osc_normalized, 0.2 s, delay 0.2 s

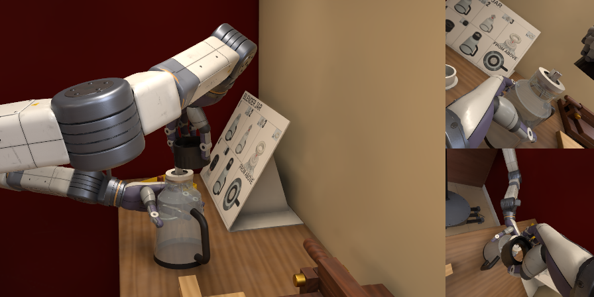R 588 -277 259, 8 1 -100, -12 99 0, 63, tips 15 9 125, 21 87 125, 4 87 125, -13 79 122, -28 82 109. L 606 -211 96, 14 -93 -34, -99 -15 0, 96, tips 15 17 120, 21 -103 125, 4 -105 125, -12 -106 122, -28 -97 106. Base. Camera 12 -1028 541, 63 72 -29, 75 -66 -2

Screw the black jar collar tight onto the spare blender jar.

[0.026, 0.110, -0.028, -0.023, 0.046, 0.243, 0.00, 0.000, 0.000, 0.000, 0.000, 0.000, 0.000, 0.000, 0.000, 0.000, 0.000, 0.000, 0.000, 0.000, 0.000, 0.000, 0.000, 0.000, 0.000, 0.000, 0.000, 0.000, -0.96, -0.002, 0.023, -0.013, 0.000, -0.006, 0.000, 0.000, 0.026, -0.001, 0.000, 0.025, -0.001, 0.006, -0.014, -0.008, 0.000, 0.000, 0.000]
